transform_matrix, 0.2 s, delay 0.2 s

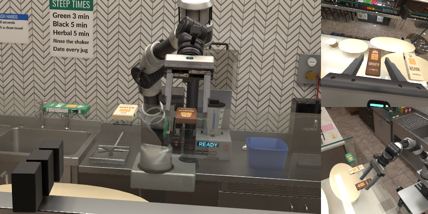R 722 122 1526, 75 0 -66, -1 -100 0, 80. Camera 1750 127 1776, -97 -7 -23, -8 100 4
matrix: 0.657 -0.006 0.754 0.722 -0.004 -1.000 -0.004 0.122 0.754 -0.001 -0.657 1.526; gripper: 0.080

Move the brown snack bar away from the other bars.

matrix: 0.658 -0.005 0.753 0.669 -0.001 -1.000 -0.005 0.114 0.753 0.003 -0.658 1.581; gripper: 0.120
